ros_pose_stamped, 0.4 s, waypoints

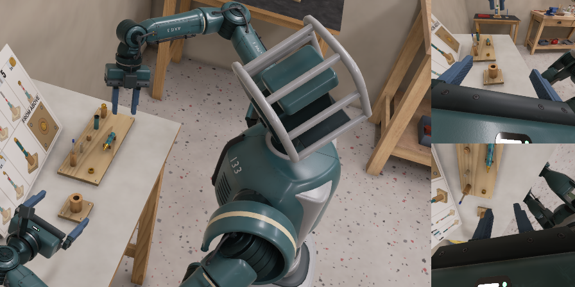R 455 -187 1072, -9 29 -95, -87 -49 -7, 40. L 475 142 1014, -16 -97 -20, -97 19 -16, 110. Base. Camera 112 881 2048, 6 -73 -68, -95 -24 18
right_pose: {position: {x: 0.4547, y: -0.1871, z: 1.0718}, orientation: {x: -0.856, y: 0.493, z: 0.112, w: 0.105}}
right_gripper: {position: 0.0397}
left_pose: {position: {x: 0.4752, y: 0.1420, z: 1.0136}, orientation: {x: 0.452, y: -0.628, z: 0.447, w: 0.449}}
left_gripper: {position: 0.1100}
base: {forward: 0.0000, left: 0.0000, turn_left: 0.000}

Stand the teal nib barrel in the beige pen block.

right_pose: {position: {x: 0.4983, y: -0.2645, z: 0.9981}, orientation: {x: -0.710, y: 0.672, z: 0.151, w: 0.146}}
base: {forward: -0.0001, left: -0.0001, turn_left: 0.000}
